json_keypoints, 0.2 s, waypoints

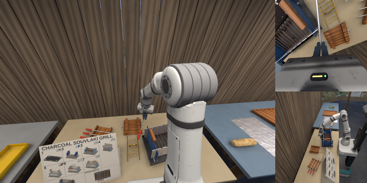R 493 43 249, 0 0 -100, 38 92 0, 5. Base. Camera 13 142 799, 84 -8 -54, -9 -100 0
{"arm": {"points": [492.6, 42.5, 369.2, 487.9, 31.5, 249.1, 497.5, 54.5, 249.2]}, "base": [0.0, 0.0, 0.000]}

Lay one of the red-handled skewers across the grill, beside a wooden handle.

{"arm": {"points": [426.9, -37.7, 355.6, 427.0, -48.0, 235.6, 426.7, -27.8, 235.6]}, "base": [0.1, 0.0, 0.000]}
